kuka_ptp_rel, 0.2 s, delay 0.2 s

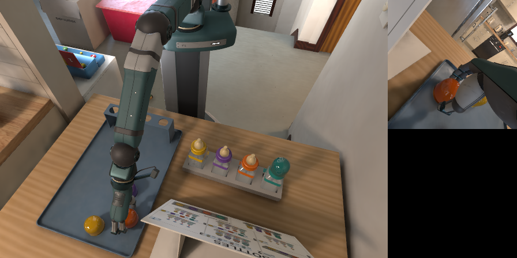R joints 23 74 57 12 0, 748 -281 36, 0 0 -100, 92 -40 0, 60, tips 15 9 124, 21 84 125, 4 84 125. Torso joints 708. Base. Camera 1001 -118 812, -59 10 -80, 14 99 2

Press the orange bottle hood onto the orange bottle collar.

PTP_REL {A1 0.00, A2 0.03, A3 -0.06, A4 0.03, A5 0.00}
GRIP(50.0)
SET_thumb({thumb_x 0.0, thumb_y -2.5, thumb_z 0.0})
SET_index({index_x 0.0, index_y 0.6, index_z 0.0})
SET_middle({middle_x 0.0, middle_y -3.7, middle_z 0.1})
